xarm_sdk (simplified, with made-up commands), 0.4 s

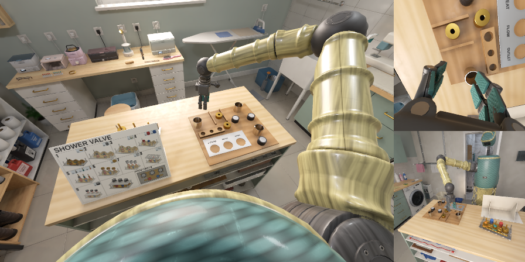R 805 -260 1018, 0 -1 -100, -88 48 0, 65. Base. Head -16 50. Camera 124 -22 1615, 61 -17 -77, -27 -96 0
arm.set_servo_cartesian([805.0, -260.2, 1017.9, 179.9, -0.4, -118.4])
arm.set_gripper_position(490)
base.move(0.0, 0.0, 0.0)
head.move(-15.9, 50.3)

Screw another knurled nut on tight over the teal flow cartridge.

arm.set_servo_cartesian([803.5, -357.3, 980.1, 179.4, -0.4, -89.2])
